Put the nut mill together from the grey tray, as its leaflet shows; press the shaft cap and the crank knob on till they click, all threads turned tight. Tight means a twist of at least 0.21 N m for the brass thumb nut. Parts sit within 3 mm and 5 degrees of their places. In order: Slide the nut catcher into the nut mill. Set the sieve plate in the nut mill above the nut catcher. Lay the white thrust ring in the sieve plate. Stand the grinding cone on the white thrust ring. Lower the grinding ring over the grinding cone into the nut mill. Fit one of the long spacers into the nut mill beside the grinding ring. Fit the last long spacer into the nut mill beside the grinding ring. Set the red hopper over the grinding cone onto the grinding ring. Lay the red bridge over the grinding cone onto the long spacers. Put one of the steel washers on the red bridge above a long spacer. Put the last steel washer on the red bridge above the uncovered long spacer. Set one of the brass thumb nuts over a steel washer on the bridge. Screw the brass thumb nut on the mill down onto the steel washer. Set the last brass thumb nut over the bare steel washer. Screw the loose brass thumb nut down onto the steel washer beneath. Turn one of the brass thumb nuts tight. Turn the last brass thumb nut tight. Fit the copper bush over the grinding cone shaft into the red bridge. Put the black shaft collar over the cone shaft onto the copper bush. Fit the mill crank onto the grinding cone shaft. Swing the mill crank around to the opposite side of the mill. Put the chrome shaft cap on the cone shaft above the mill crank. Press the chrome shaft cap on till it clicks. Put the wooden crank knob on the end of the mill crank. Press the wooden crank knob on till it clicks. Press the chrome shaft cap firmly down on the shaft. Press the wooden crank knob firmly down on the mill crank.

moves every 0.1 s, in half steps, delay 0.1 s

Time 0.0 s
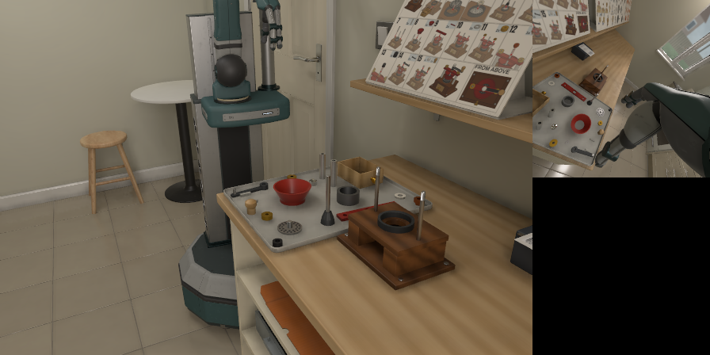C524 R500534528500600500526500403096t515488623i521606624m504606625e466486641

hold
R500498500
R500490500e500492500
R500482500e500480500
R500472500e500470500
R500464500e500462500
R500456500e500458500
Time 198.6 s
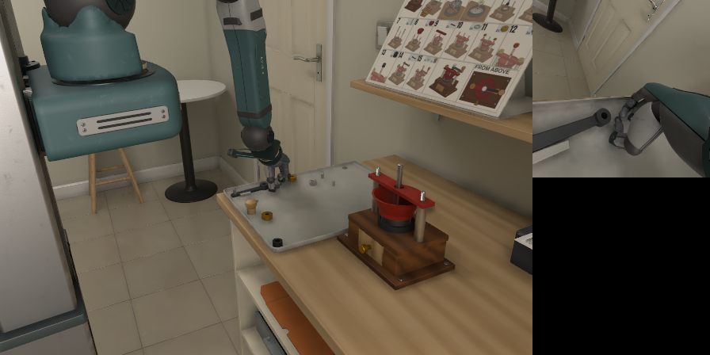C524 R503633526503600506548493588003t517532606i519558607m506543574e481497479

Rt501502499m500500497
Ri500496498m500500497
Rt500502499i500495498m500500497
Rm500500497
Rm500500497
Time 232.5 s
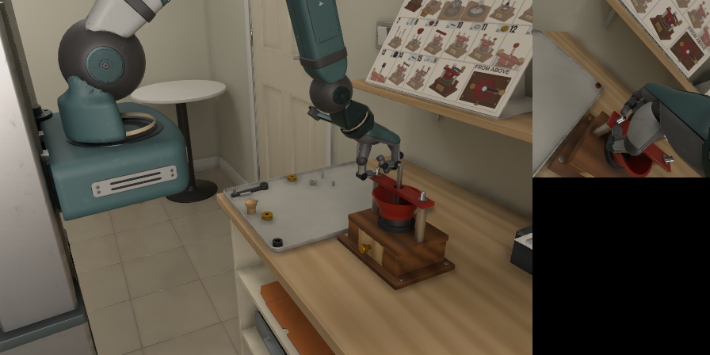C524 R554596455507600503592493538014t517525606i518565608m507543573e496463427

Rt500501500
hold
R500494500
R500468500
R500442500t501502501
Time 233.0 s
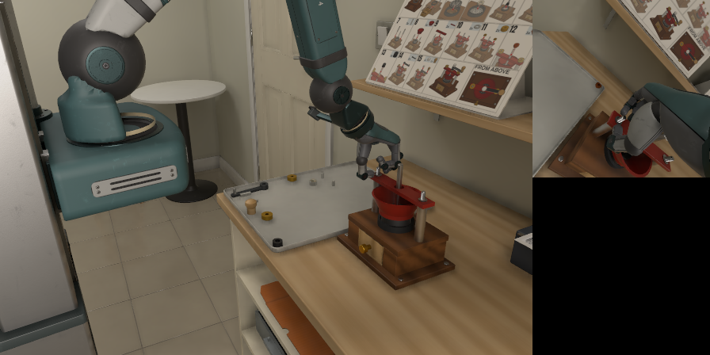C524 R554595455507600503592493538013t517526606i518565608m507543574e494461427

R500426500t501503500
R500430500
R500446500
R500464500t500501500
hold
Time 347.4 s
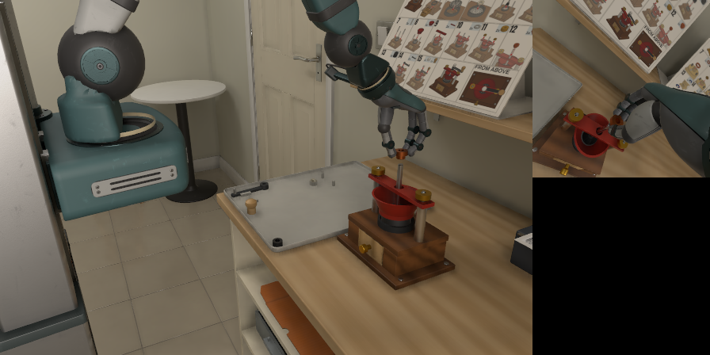C524 R559575440503600501596497526018t516532624i524565626m506565625e483451416

R500510500
R502514499
R502512499
R499512498
R499512498
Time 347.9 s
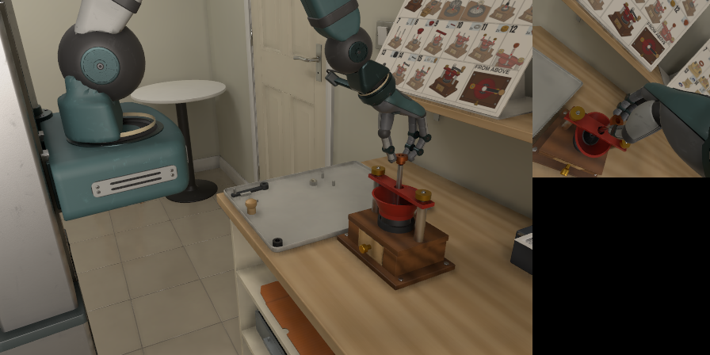C524 R559578440503600501596497526018t516532624i524565626m506565625e485452416

R500508500
hold
hold
hold
R500512500
R502524499
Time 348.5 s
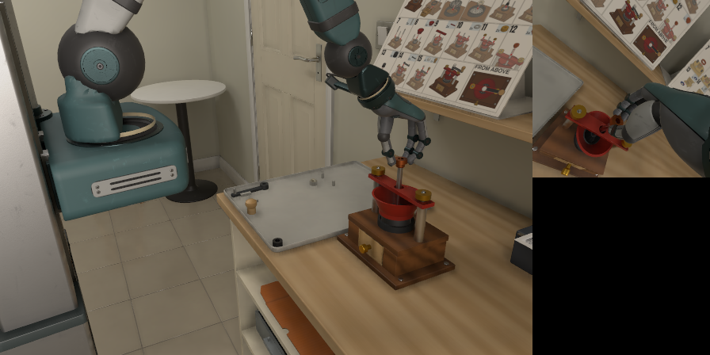C524 R559580440503600501596497526018t516532624i524565626m506565625e487453417

R502530499
R502530499
R500536500
R500538500
R500532500
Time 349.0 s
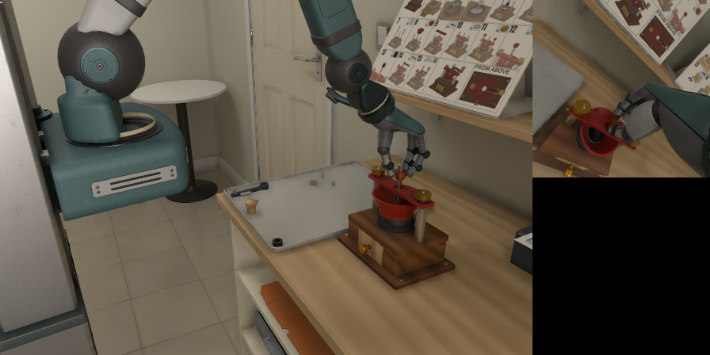C524 R559588440503600501596497526018t516532624i524565626m506565625e493458419

R499522498
R499512498
hold
Rt500510497i499494498m500497500
hold
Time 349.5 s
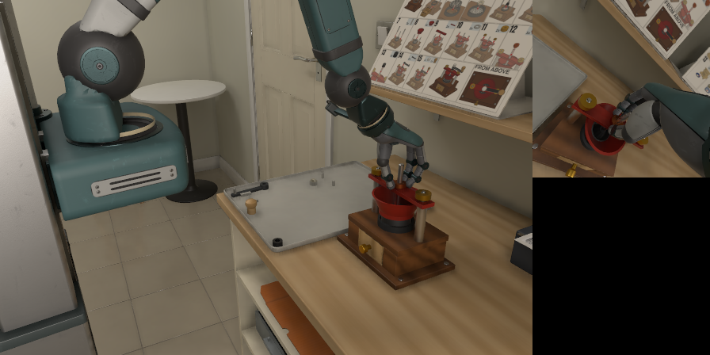C524 R559592440504600501596496526018t516531624i524565626m506565624e495460419

Rt500508498i499495499m500498500
Rt500503500i500499500m500499500
Rt501499500i500501500m500501500
Rt501497500i500504500m500503500
Rt500496499i500506500m500506500
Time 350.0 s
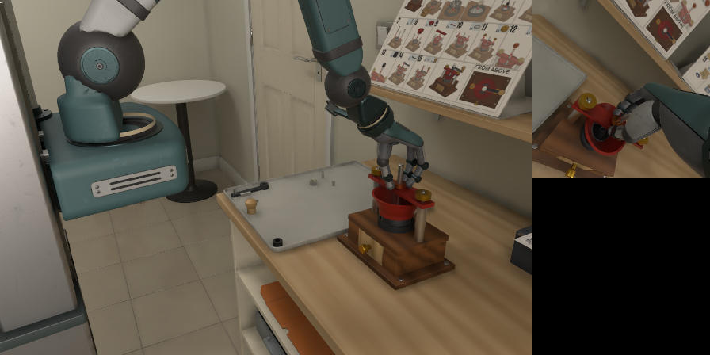C524 R559592440504600500596496526022t516529625i524566626m506565624e495460419

Rt499494499m500508501
Rt499495500m500509502
Rt499497500
Ri500499500m500499501
Ri500499500
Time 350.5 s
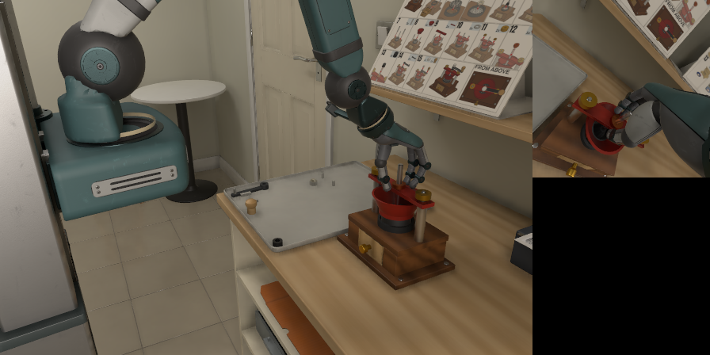C524 R559592440503600500596497526034t515523624i524571626m506574625e496460419

Rm500496500
hold
Rm500499500
R500498500
R500490500
R500476500e496478499
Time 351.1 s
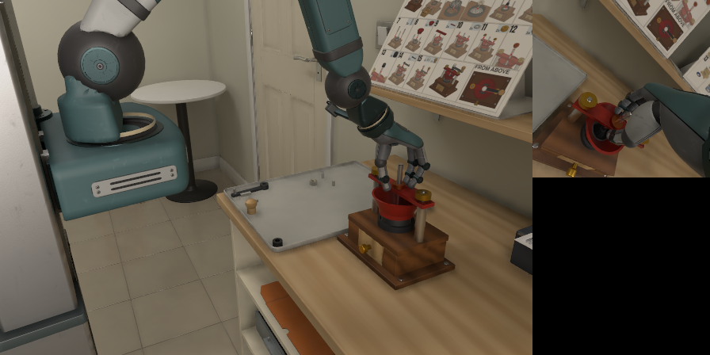C524 R559592440503600500596497526032t515523624i524570626m506570626e495460419

R498460501e497460499
R500448500e496450499
R500452500e496454499
R500456500e497456499
R500458500e500458500
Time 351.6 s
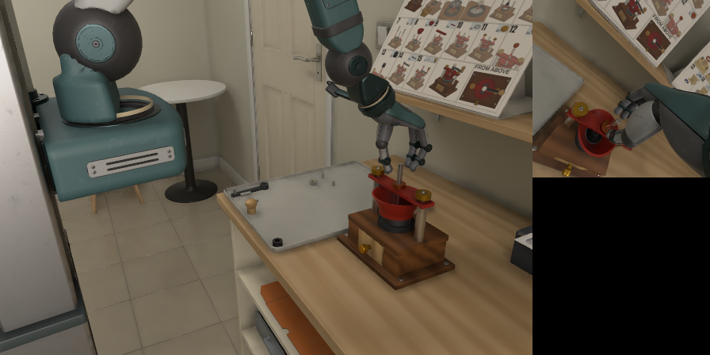C524 R559580440503600501596497526032t515523624i524570626m506570626e494449419

R500458500e500458500
R500466500e507462502
R500480500e510476503
hold
hold
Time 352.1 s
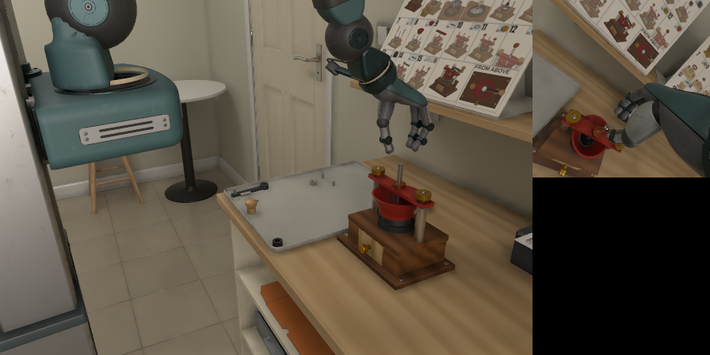C524 R559573440503600501596497526032t515523624i524570626m506570626e495441419

hold
hold
R469504490
R437512484i500499500m500499500
R414526490500498500500t500504499i500497499m500497499
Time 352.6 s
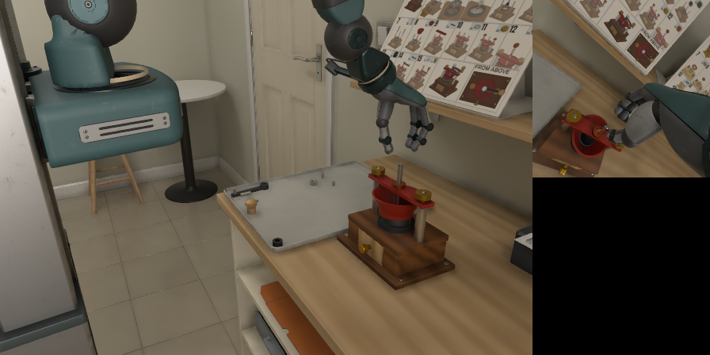C524 R553574438503600501596497526031t515523624i524570626m506570626e494440419

R408542503500494500500t500502500i500499500m500499500
R411558519500488500500t500503500i500498500m500498500
R415566530500486500500t500505499i499497499m500497499
R417568536500484500500t500499501i500501500m500501500
R420570537500482500500i500502500m500501500
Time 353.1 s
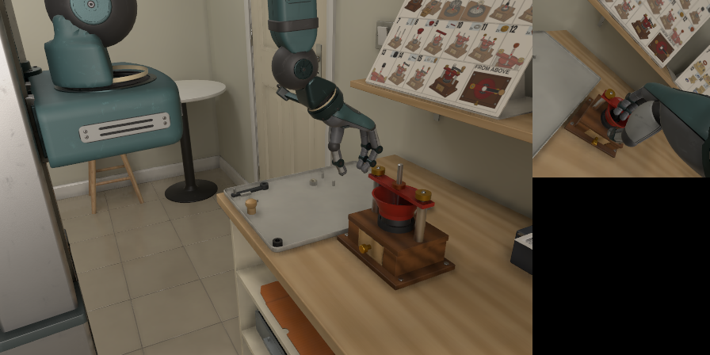C524 R533587442504600501594496534023t515528623i523566625m506567625e500449427

R421572534500482500500t500497501
R423576527500482500500
R423580516500484500500
R426580507501488502500
R435574497501492502500
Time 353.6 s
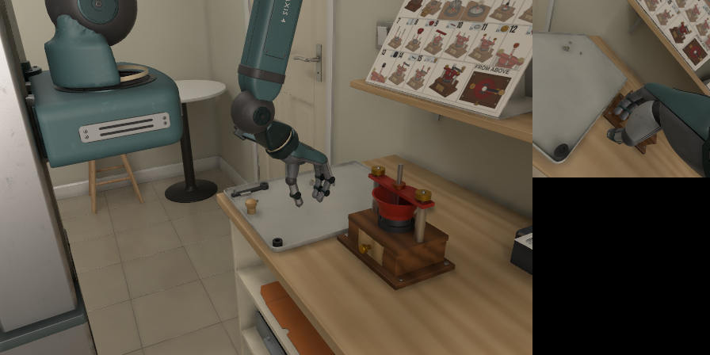C524 R511608448504600501587496549028t515525625i524569625m506568625e509473443

R446566491500494500500
R463550490
R476532492500498500500
R488516496
hold
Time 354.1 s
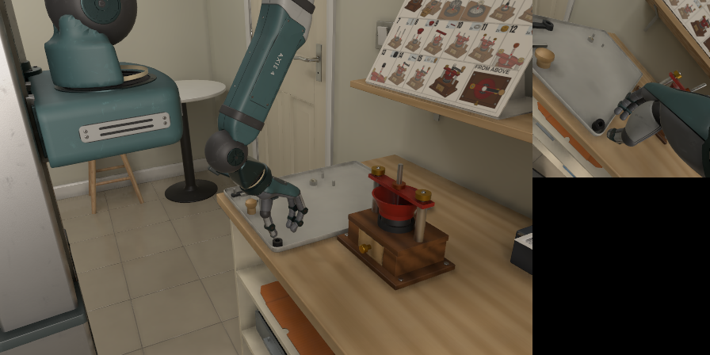C524 R502620446503600502585496552028t515525625i524569625m506568625e512490448

hold
hold
hold
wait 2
R491512512500496500500
R486526522500492500500
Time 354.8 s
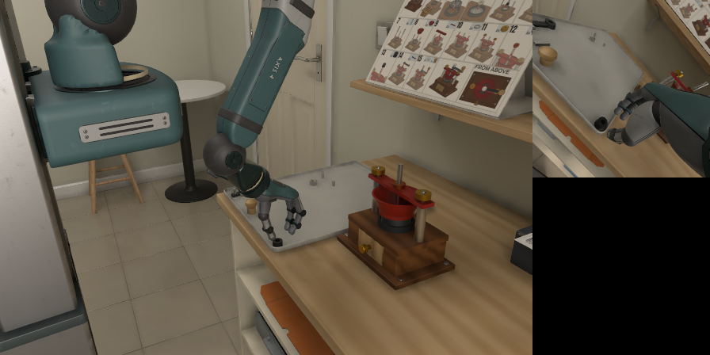C524 R501622447503600502584496554028t515525625i524569625m506568625e512491449

R488530519500492500500
R495526510
R505514507
R512504509
R515500512
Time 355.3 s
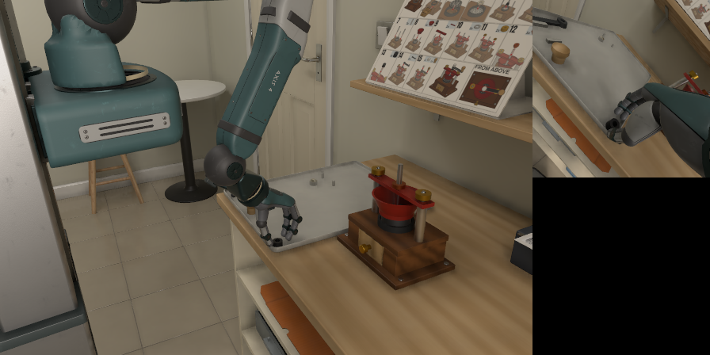C524 R501626450503600502583496556028t515525625i524569625m506568625e510495452

R515500512
R516500509
R513500508
R508508506
R503514503
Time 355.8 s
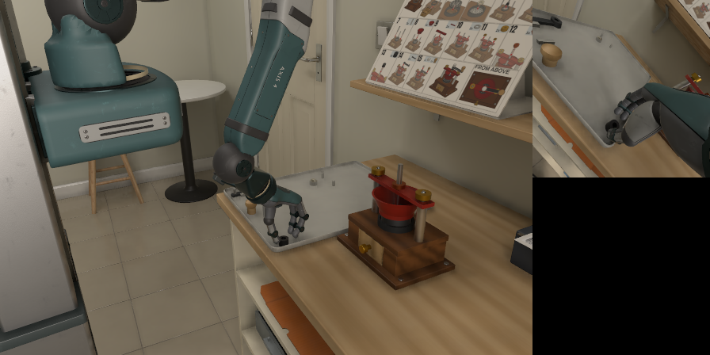C524 R504627452503600502583496556029t515525625i524569625m506568625e510494452

R500512500
hold
hold
R500500500t500506500i500496500m500496500
hold
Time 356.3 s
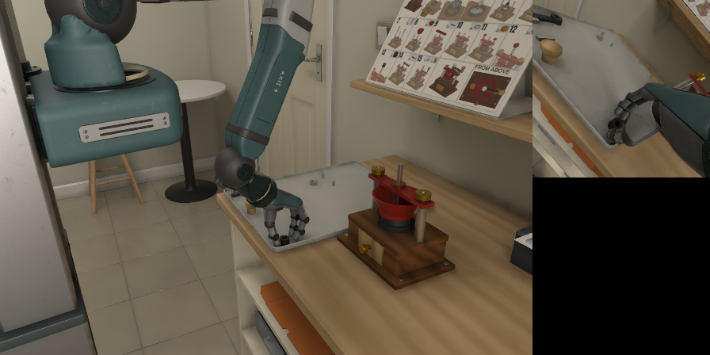C524 R504628452503600502583496556027t515526625i524568625m506567625e510496452

Rt500506500i500496500m500495500
Rt500505500i500495500m500495500
Rt500505500m500495500
Rt500500499i500495500m500501500
Rt500503499i500499500m500499500
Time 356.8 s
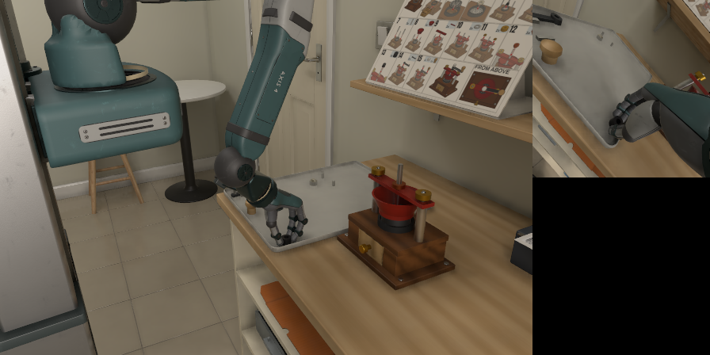C524 R504628453503600502583496556016t515531625i524562626m506563625e510496452

Rt500507498i499498499m500497499
Rt501510498i499498499m500496499
Ri499497499
Rt500508498m500496498
Rt500507498
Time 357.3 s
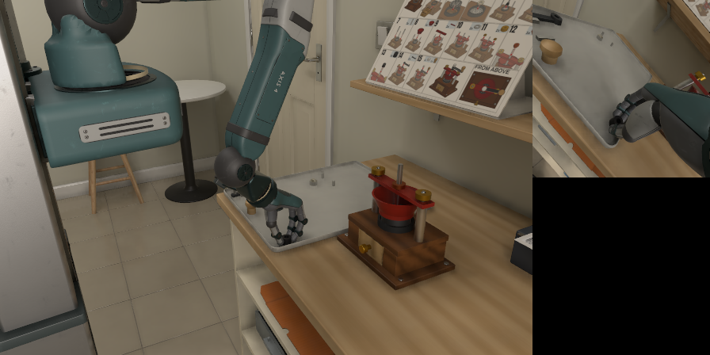C524 R504628452503600502583496556014t516533624i524563625m506562626e511496452

hold
hold
R508472504
R517442507
R530422513500502500500
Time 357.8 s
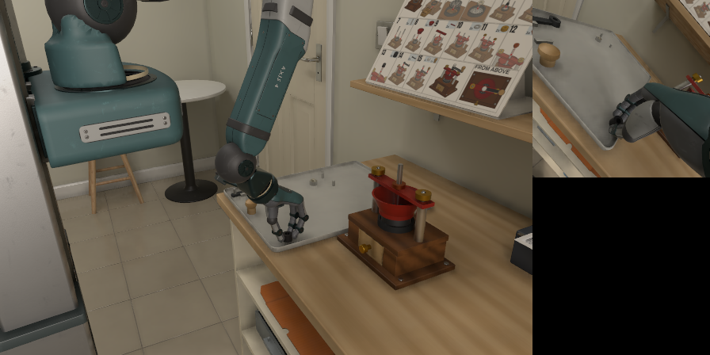C524 R506622453503600502583496556014t516533624i524563625m507562625e510489451

R541414515500504500500
R553412511500506500500
R559416505500508500500
R568422493500512500500
R572428483500516500500
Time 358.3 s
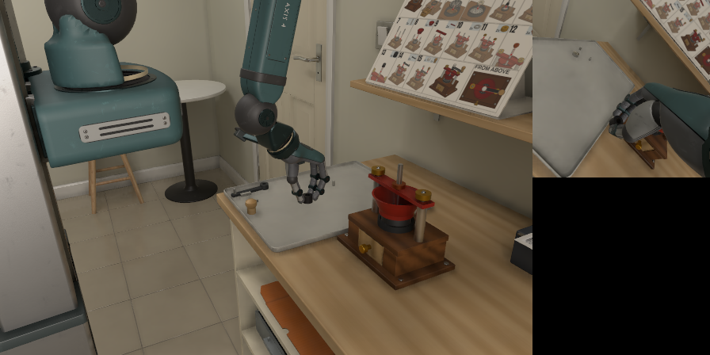C524 R520601455503600502586496550014t516533624i524563625m507562625e504462441

R578434475500518500500
R580440470500518500500
R582442467500516500500
R583442464500516500500
R583444464500516500500
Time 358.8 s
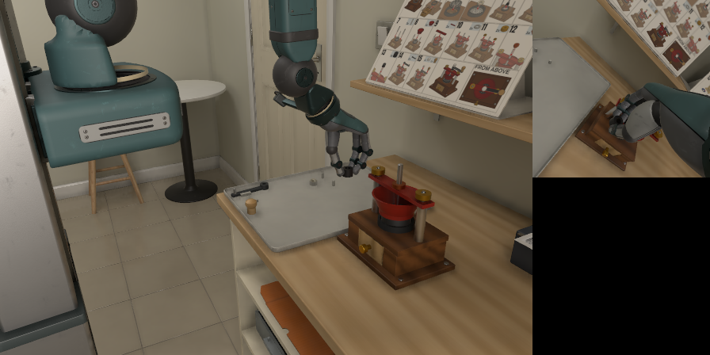C524 R540585448503600502593496536014t516533624i524563625m507562625e498446427

R580448463500514500500
R575456467499512498500
R564468471499510498500
R544490480500508500500
R527508486
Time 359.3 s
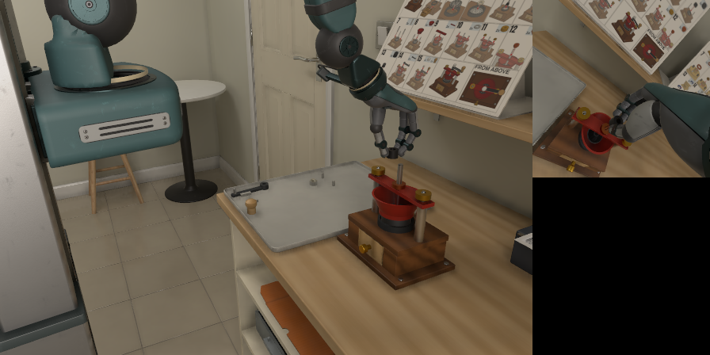C524 R558576441503600501597496526014t516533624i524563625m507562625e496442420

R513510493
hold
hold
hold
hold
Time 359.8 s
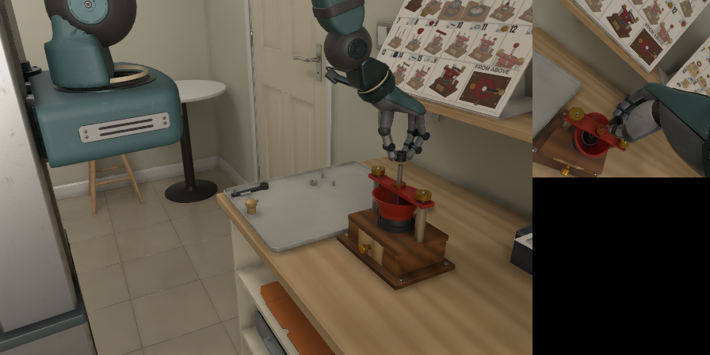C524 R559577440504600501597496526014t516533624i524563625m507562625e498444420

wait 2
R503504501
R504508501
R504510501
R502510499
R500512500
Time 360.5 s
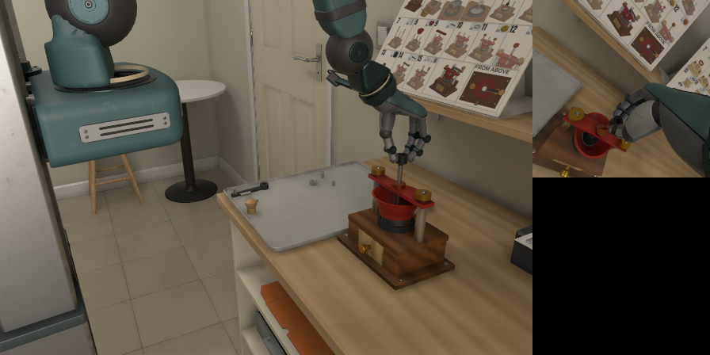C524 R560578440504600501597496526014t516533624i524563625m507562625e499445420

R498510501
R500506500
hold
hold
hold
R500510500
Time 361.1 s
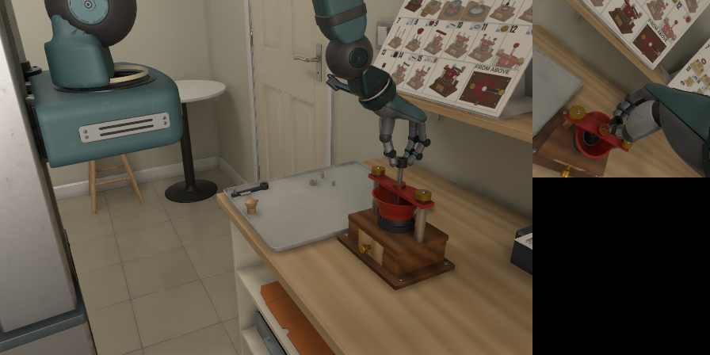C524 R560580440504600501597496526014t516533624i524563625m507562625e500446420

R500520500
R500524500
R500522500
R498524501
R500524500
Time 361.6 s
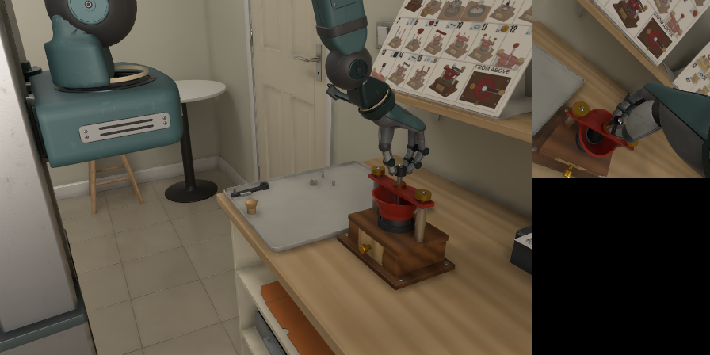C524 R559586440503600501597496526014t516533624i524563625m507562625e504450421

R502520499
R500514500
R500508500
hold
hold
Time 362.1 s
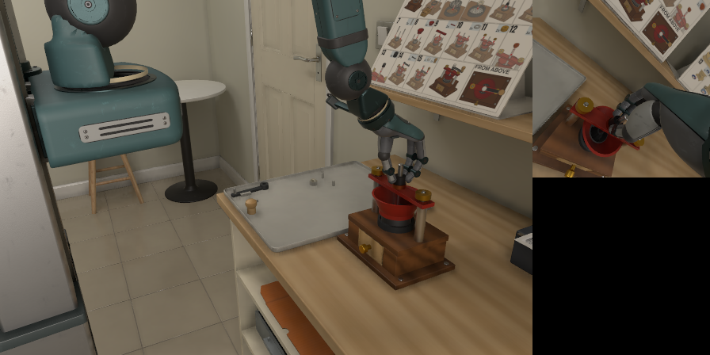C524 R560589440504600501597496526014t516533624i524563625m507562625e506453422

hold
Rt499503499i500498499m500498499
Rt500499500i500499500m500499500
Rt500498500i500502500m500502500
Rt500496500i500505500m500505500
Rt500494500i500507500m500507500
Ri500504500m500505500
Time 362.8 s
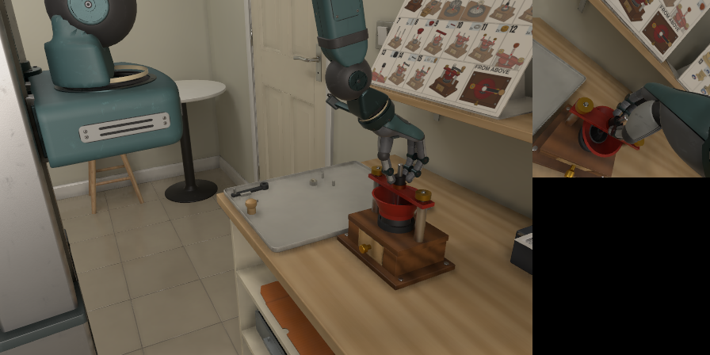C524 R560589440504600501597496526023t515528625i524567625m507566625e506453422

Rt500497500m500502500
hold
hold
hold
R499468498
R496438501t500505500i500495500m500495500
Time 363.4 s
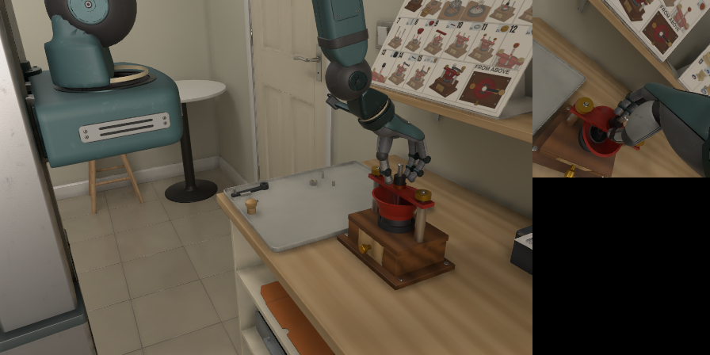C524 R560587440504600501597496526028t515525625i524568625m507568625e504451422

R480432516500496500500
R461452533500490500500t500502500i500499500m499500500
R443488550500484500500t500506498i500498499m500498499
R428520561500480500500t500501500i500499500m500499500
R420538568500478500500t500504499i500497500m500497500
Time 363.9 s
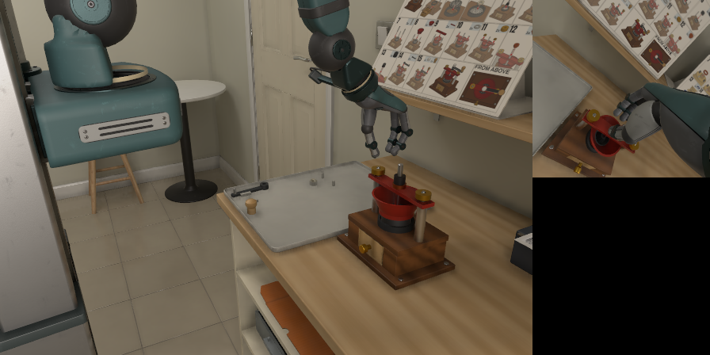C524 R549579449504600501593496535017t515532624i524564625m506564625e496443425

R419542571502476499500t500506498i499496499m500497499
R419542571502476499500t500499500i500500501m500500501
R420540568502476499500i500501500
R418540569500474500500m500501501
R419540571500472500500
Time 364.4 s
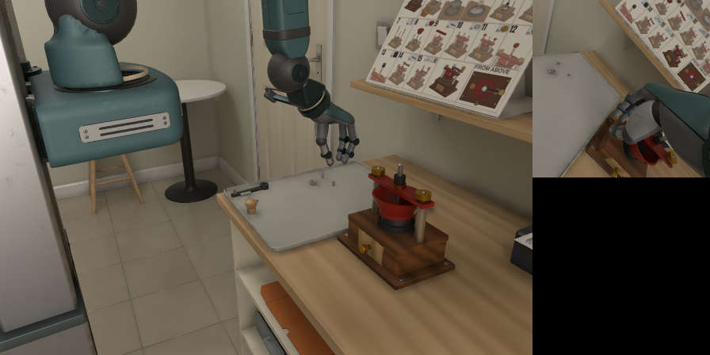C524 R526590468505600503582495557017t515531624i524563625m506563626e495451440

R417540572502472499500
R417540572502472499500
R418540569503472501500
R418540569503472501500
R418540569502472499500
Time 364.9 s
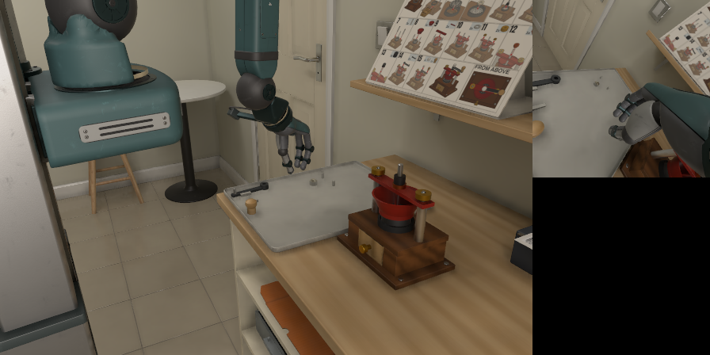C524 R508600484504600504567494574017t515531624i524563625m506563626e490461458

R418540569502472499500
R418538569500472500500
R416538570501472502500
R418540569503472501500
R420540567502474499500
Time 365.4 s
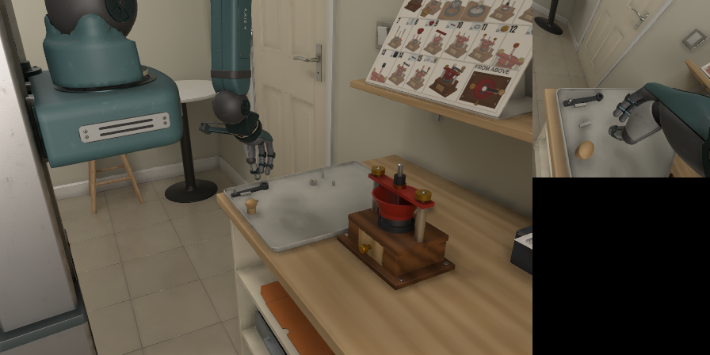C524 R487610501503600505546494588017t515531624i524563625m506563626e477472474

R426534560502476499500
R436528552503480501500
R452520538501486502500
R466514525501492502500
R483508512
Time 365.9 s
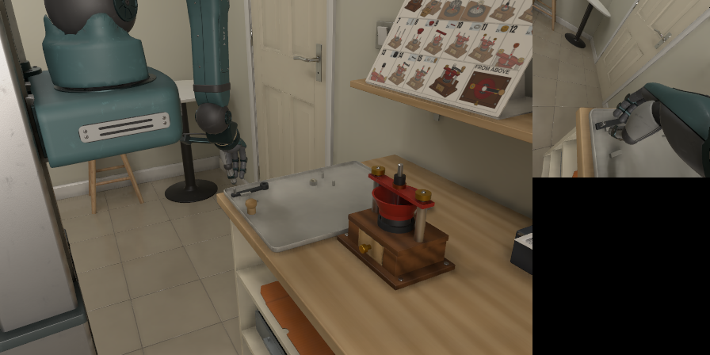C524 R473617513502600506532493595017t515531624i524563625m506563626e466479481

R493502505500498500500
hold
hold
hold
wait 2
R519500512498496494500t500493501i500506501m500506500
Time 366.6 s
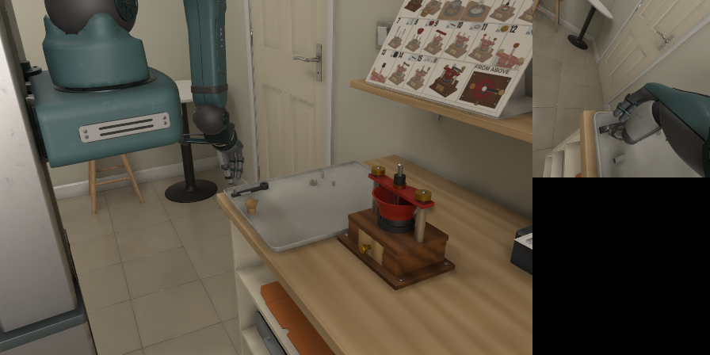C524 R472618514502600506531493595017t515531624i524563625m506563626e466479482

R538502525494492489500
R556502533492492488500t500495500i500505500
R566500536492494490500
R564500532495500493500
R554500526499502496500
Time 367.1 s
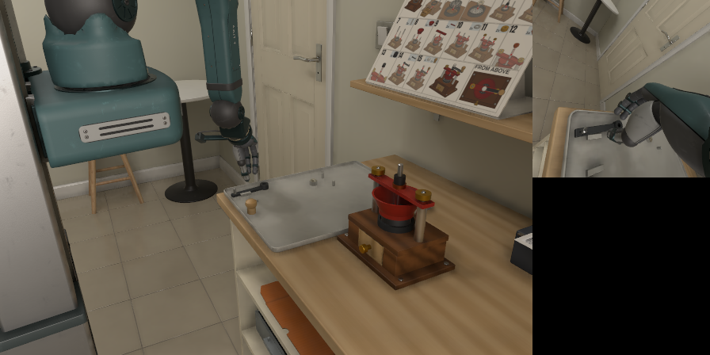C524 R486618522511599501526496596029t515525624i524569625m506569626e471479480

R540498518499504498500
R527498512
R515500505
hold
R502498499500500500500
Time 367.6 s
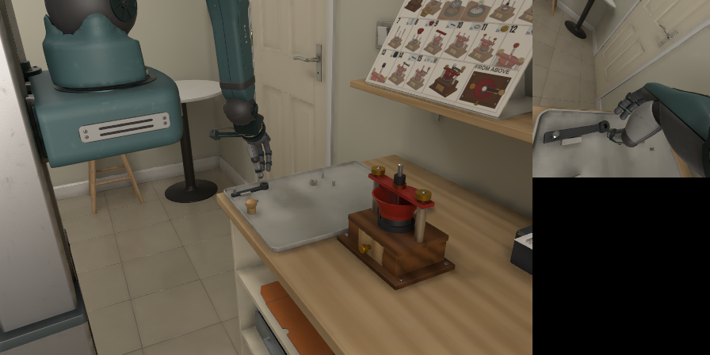C524 R492618525512599500528496596029t515525624i524569625m506569626e474480479

hold
hold
R500500500
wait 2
R500520500501502502500
R500538500
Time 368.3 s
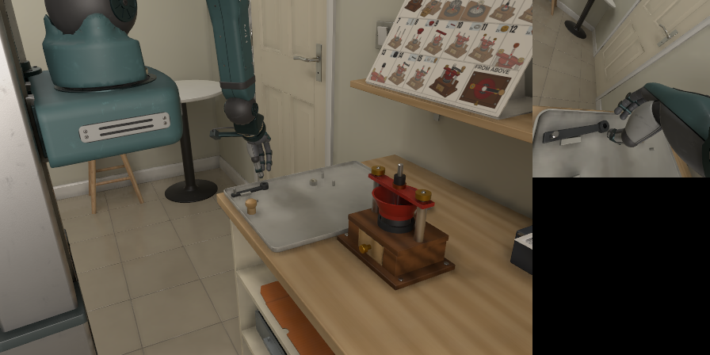C524 R492619525511599500529497596029t515525624i524569625m506569626e474481479

R499542498501502502500
R500532500
R499526498
R500522500
R500512500
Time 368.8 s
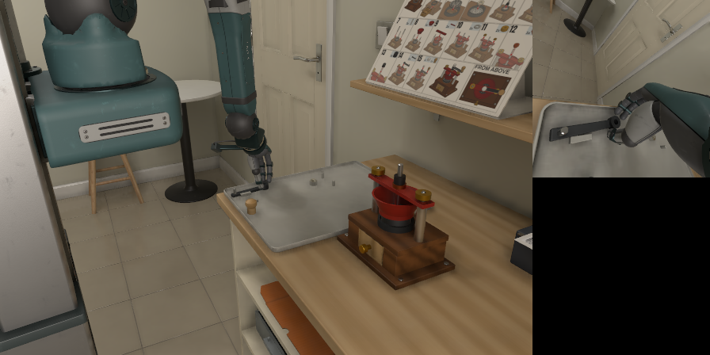C524 R492628524510599500530497595029t515525624i524569625m506569626e475489481

hold
hold
Rt500505500i500496500m500494499
hold
Ri500496500
Rt500504500i500496500m500495500
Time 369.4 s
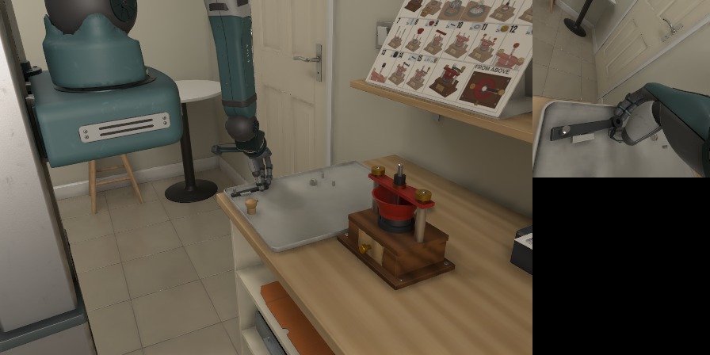C524 R492628524510599500530497595020t515529624i524565625m506564625e475490481

Ri500496500
Rt500498500i500495500m500501500
Rt500501500i500499500m500499500
Rt501511497i499497499m500495498
Rt502520494i499494498m499491497
Rt502517495m499493497
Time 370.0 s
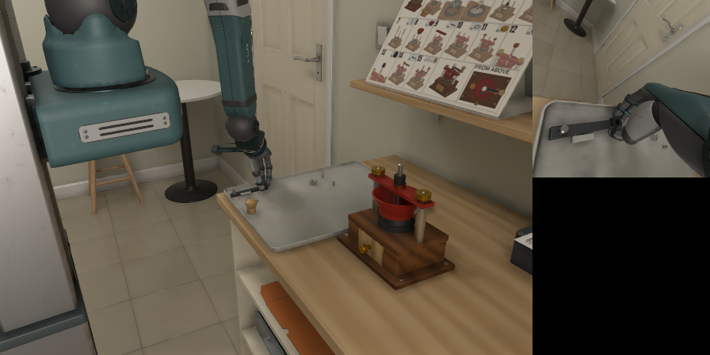C524 R492628524510599500530497595016t515531624i524562625m506562625e475490481

Rt502517494i499492497m500491496
hold
hold
R504470494500502500500t501516495
R511440488500504500500
R529430462501512502500t501518494i498491497
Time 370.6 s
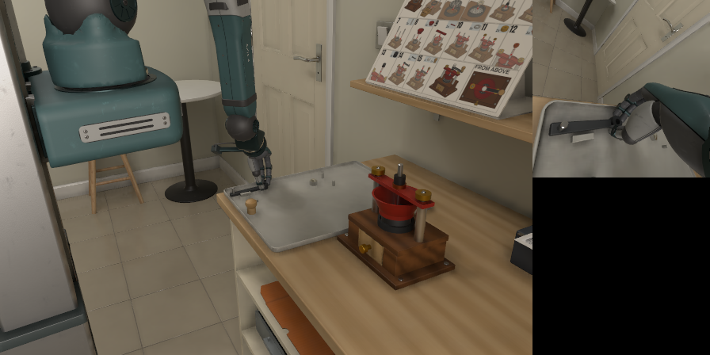C524 R493624524510599500530496595015t516531624i524562625m507561625e475484479

R550440436499518503500t501519494
R562448423499522503500t501521493i498490497m499490496
R566452422499524503500t502524491i498489496m499489495
R567454419499526503500i498488496
R566454417499526503500
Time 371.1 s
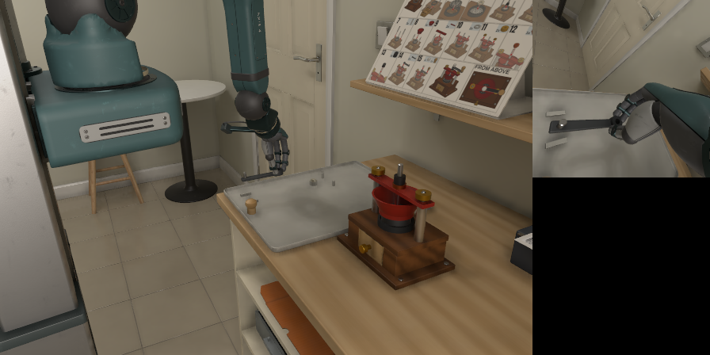C524 R506610507508600499547497588015t516532624i523562625m507561624e485469468

R568454417499526503500
R569454418499526503500
R569454418499526503500
R568454417499526503500
R568454417499528503500
